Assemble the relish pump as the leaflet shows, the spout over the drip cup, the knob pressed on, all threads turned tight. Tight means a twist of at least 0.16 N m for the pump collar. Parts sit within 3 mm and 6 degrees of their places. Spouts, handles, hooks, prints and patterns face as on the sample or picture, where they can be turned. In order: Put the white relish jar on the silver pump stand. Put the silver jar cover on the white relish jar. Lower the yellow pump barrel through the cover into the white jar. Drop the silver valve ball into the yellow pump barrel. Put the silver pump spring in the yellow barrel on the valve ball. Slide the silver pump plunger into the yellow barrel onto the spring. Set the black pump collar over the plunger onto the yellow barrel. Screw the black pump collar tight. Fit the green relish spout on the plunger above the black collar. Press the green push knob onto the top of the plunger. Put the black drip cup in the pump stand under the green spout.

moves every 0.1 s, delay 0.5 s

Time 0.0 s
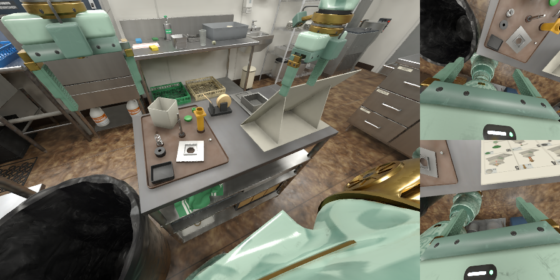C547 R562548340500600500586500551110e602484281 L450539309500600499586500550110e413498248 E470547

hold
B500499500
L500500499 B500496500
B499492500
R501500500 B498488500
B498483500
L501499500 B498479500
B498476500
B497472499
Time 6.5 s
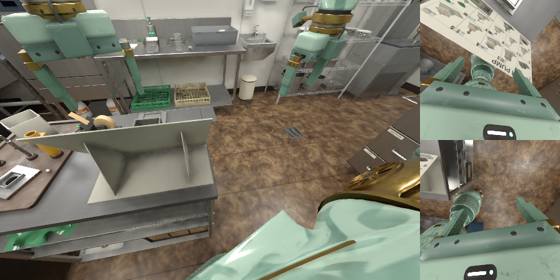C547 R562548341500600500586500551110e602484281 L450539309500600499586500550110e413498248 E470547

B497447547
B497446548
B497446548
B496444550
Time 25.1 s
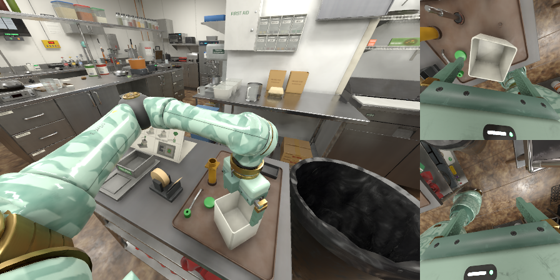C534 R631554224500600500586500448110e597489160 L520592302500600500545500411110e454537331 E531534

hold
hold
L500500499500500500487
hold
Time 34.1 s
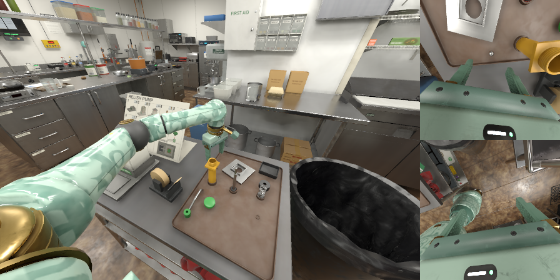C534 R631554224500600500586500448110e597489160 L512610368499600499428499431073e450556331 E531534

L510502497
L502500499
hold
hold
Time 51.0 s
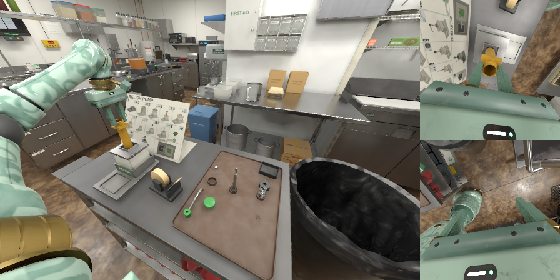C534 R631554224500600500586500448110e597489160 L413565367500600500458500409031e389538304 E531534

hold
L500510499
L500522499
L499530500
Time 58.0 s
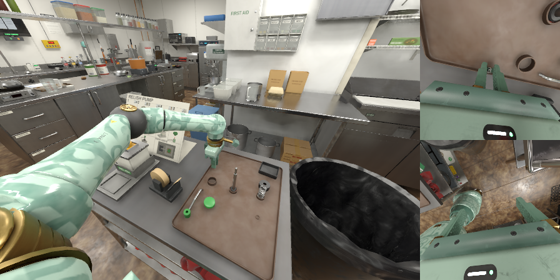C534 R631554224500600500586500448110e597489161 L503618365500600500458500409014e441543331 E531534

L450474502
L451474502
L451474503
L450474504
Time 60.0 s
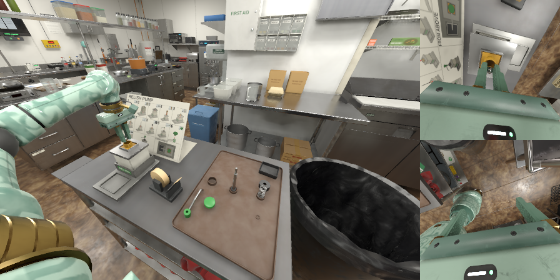C534 R631554224500600500586500448110e597489160 L413584367500600500457500409014e386543301 E531534

L500507499
L500502499
hold
hold
L500500500500500500510
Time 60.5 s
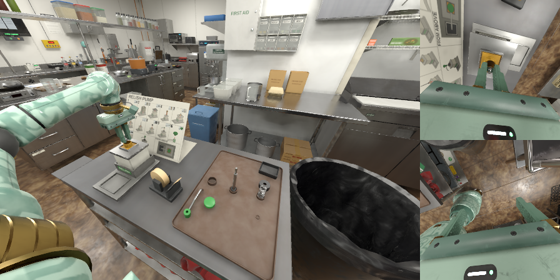C534 R631554224500600500586500448110e597489161 L413586367500600500458500409014e386543301 E531534

hold
hold
hold
L502497499
L507493499
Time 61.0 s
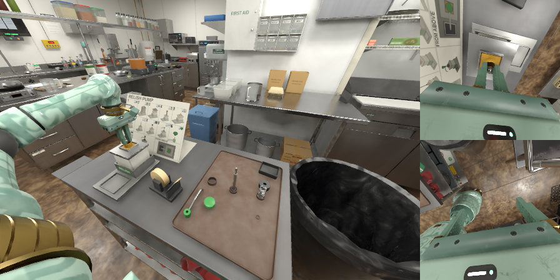C534 R631554224500600500586500448110e597489161 L413587367500600500457500409014e386544301 E531534

L519491497
L534490494
L545490492
Re500500500 L552491490e513488514
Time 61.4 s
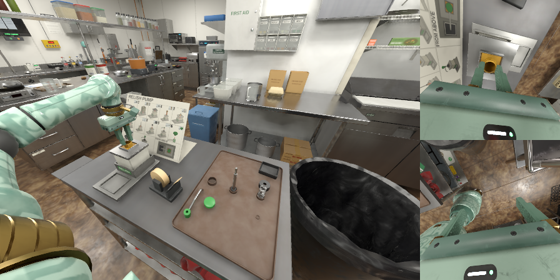C534 R631554224500600500586500448110e597489160 L413587367500600500458500409024e386544301 E531534

L555492488
L556492487
L556494486500500499503
L555495486
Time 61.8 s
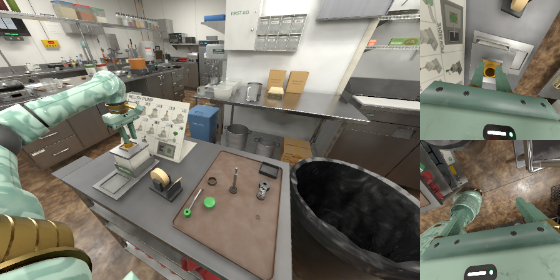C534 R631554224500600500586500448110e597489161 L420584366500600500458500409024e388542303 E531534

L556497485500500499503
L555499484e529485518
L555500483500500499503e532485518
L555501483e535485517
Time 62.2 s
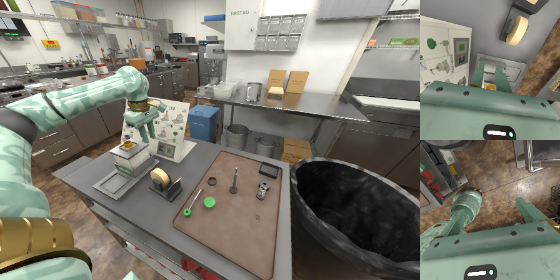C534 R631554224500600500586500448110e597489161 L443581361499600500458500409024e394537309 E531534

L555504482
L554506482
L555508482500500499505
L554510482
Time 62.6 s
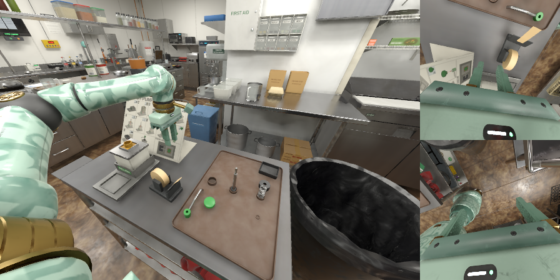C534 R631554224500600500586500448110e597489160 L466579355500600500458500409029e405532317 E531534

L553512483
L553515483
L552518483500500499503
L551520483
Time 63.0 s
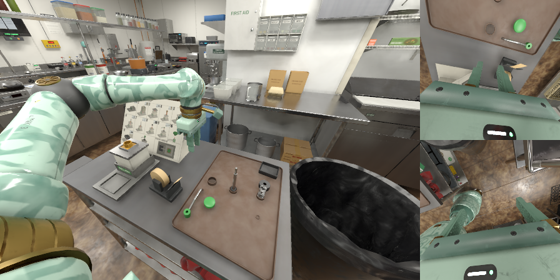C534 R631554224500600500586500448110e597489160 L492581347500600500458500409037e425526325 E531534

L550522483
L549524484
L548527485
L546529486
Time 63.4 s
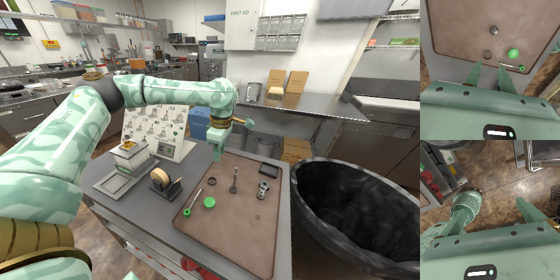C534 R631554224500600500586500448110e597489161 L511586341499600500458500409037e440525329 E531534

L539527489500500499500e541515490
L528521493e530512491
L517514496
hold
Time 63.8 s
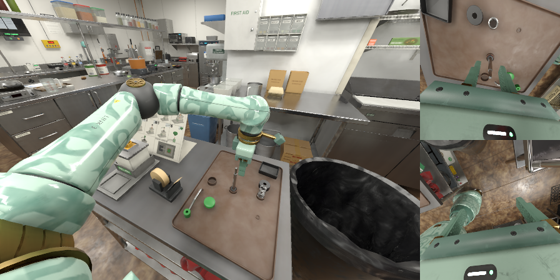C534 R631554224500600500586500448110e597489161 L532596333500600500458500409040e461529329 E531534

hold
L500499501
L500499500500500500500
L500500500
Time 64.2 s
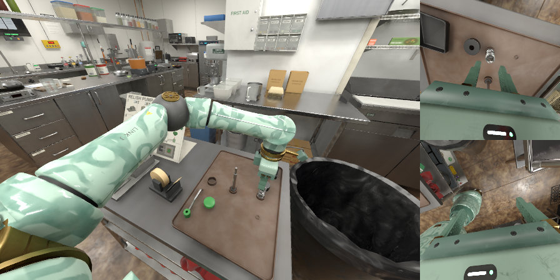C534 R631554224500600500586500448110e597489161 L548606329499600500458500409040e477536325 E531534

hold
hold
hold
L502508499
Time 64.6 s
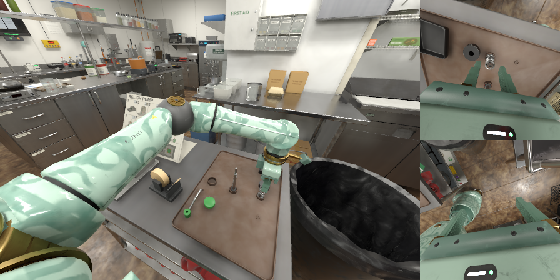C534 R631554224500600500586500448110e597489161 L550608328500600500458500409040e479537325 E531534

L504516499
L504519500
L501516500
L500509500
hold
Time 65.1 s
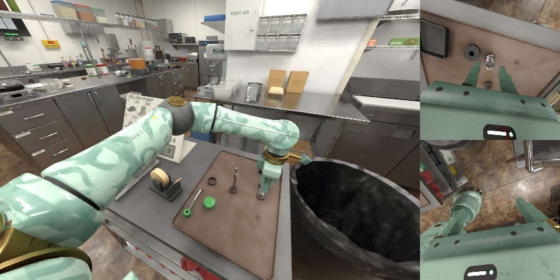C534 R631554224500600500586500448110e597489161 L550608328500600500458500409040e479537325 E531534

hold
L500500499500500500480
hold
L499500500
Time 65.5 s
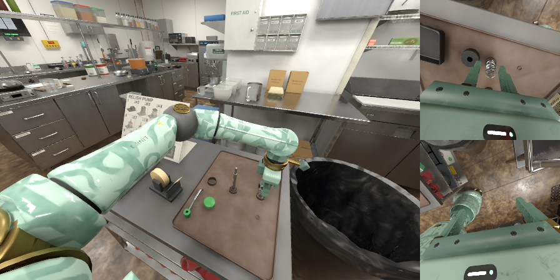C534 R631554224500600500586500448110e597489160 L552616328500600500458500409040e481543324 E531534

hold
hold
L500499501500500500496
hold
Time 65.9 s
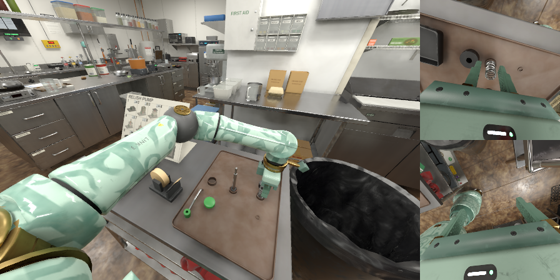C534 R631554224500600500586500448110e597489161 L552616328500600500458500409023e482543324 E531534

hold
hold
L499491500
L498481499
